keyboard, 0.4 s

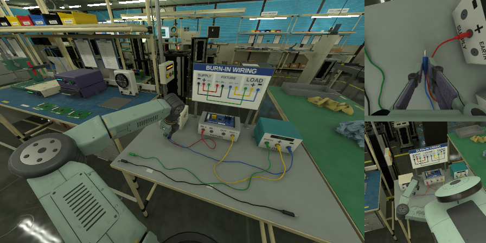R -84 458 500, -20 94 28, 60 -11 79, 12. Base. Camera 518, 0 58 81, 100 0 0

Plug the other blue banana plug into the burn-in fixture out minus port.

> d74 r30 s10 e16 j1 x12
